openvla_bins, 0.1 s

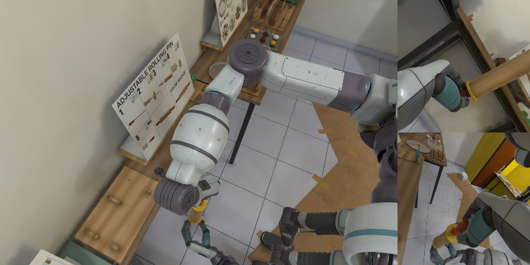R 9 224 881, -8 56 83, 85 -40 35, 22, tips 21 29 153, 23 87 155, 8 54 93. L -20 395 1132, -17 -84 51, 98 -12 13, 18, tips 21 -38 153, 29 -74 155, 6 -78 155. Base. Camera 1804, 6 -55 -83

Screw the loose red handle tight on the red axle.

128 129 129 128 128 128 37 128 130 128 128 125 128 128 128 128 128 128 128 128 128 128 6 128 128 128 128 128 128 128 128 128 128 128 128
